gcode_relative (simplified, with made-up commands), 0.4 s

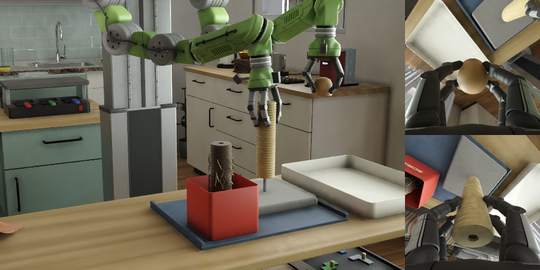R 591 85 251, 11 6 -99, -48 88 0, 37, tips 18 -26 146, 18 27 146, -18 27 146, -18 -26 146. L 590 294 327, 0 0 -100, -71 -70 0, 33, tips 19 24 145, 18 -24 145, -18 -25 145, -18 25 146. Base. Camera 1865 -860 556, -85 49 -22, 50 87 -1

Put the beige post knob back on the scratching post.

T1 G91 G1 X-0.5 Y0.3 Z-37.4 A0.0 B0.0 C0.0 S22.3
T2 G91 G1 X0.0 Y0.0 Z0.0 A0.0 B0.0 C0.0 S17.9
T2 M100 (middle) 0.0 0.0 1.0
